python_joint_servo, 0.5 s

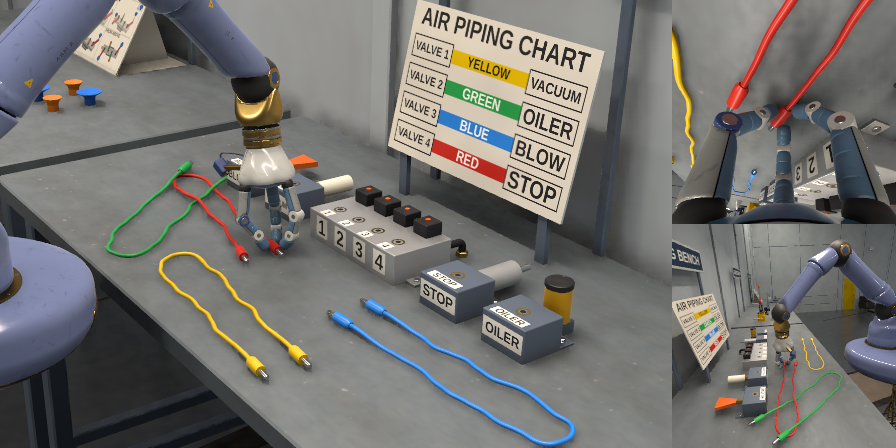R joints -24 41 11 96 -27 49 35, 499 210 18, 8 -21 -97, 96 29 2, 21, tips 0 -17 147, 17 10 146, -17 9 147. Torso joints 530. Base. Camera 317 -1325 714, 16 90 -40, 98 -17 1
arm.servo_j([-0.414, 0.715, 0.199, 1.679, -0.470, 0.864, 0.605])
arm.gripper.move(0.021)
arm.move_thumb(0.000, -0.017, 0.147)
arm.move_index(0.017, 0.010, 0.146)
arm.move_middle(-0.017, 0.009, 0.147)
torso.move(0.530)
base.move(0.000, 0.000, 0.000)

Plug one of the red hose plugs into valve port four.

arm.servo_j([-0.416, 0.722, 0.196, 1.678, -0.472, 0.859, 0.608])
arm.gripper.move(0.002)
arm.move_thumb(0.000, 0.010, 0.131)
arm.move_index(-0.013, -0.008, 0.125)
arm.move_middle(0.014, -0.009, 0.124)
